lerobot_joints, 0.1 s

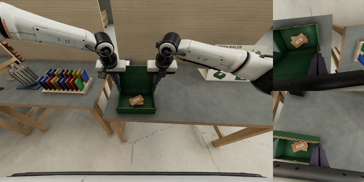R joints 88 29 -85 94 -107 87 65, 551 -113 978, 30 0 -96, 0 -100 0, 3. L joints 118 22 -127 94 -81 57 67, 552 116 979, 30 0 -95, -1 100 0, 3. Torso joints 388. Base. Head 0 48. Camera 147 0 1355, 66 0 -75, 0 -100 0
{"right_j1.pos": 87.8, "right_j2.pos": 29.2, "right_j3.pos": -84.9, "right_j4.pos": 94.3, "right_j5.pos": -107.3, "right_j6.pos": 86.9, "right_j7.pos": 64.8, "right_grip.pos": 2, "left_j1.pos": 118.5, "left_j2.pos": 21.5, "left_j3.pos": -126.7, "left_j4.pos": 94.3, "left_j5.pos": -80.5, "left_j6.pos": 57.4, "left_j7.pos": 66.9, "left_grip.pos": 2, "t1.pos": 388.2, "forward.pos": 0.0, "left.pos": 0.0, "turn_left.pos": 0.0, "pan.pos": 0.1, "tilt.pos": 48.5}

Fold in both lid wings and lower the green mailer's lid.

{"right_j1.pos": 85.3, "right_j2.pos": 32.8, "right_j3.pos": -87.1, "right_j4.pos": 105.5, "right_j5.pos": -115.4, "right_j6.pos": 84.6, "right_j7.pos": 77.2, "right_grip.pos": 3, "left_j1.pos": 117.0, "left_j2.pos": 24.8, "left_j3.pos": -126.1, "left_j4.pos": 105.8, "left_j5.pos": -96.2, "left_j6.pos": 55.8, "left_j7.pos": 85.3, "left_grip.pos": 3, "t1.pos": 387.3, "forward.pos": 0.0, "left.pos": 0.0, "turn_left.pos": 0.0, "pan.pos": 0.0, "tilt.pos": 48.5}
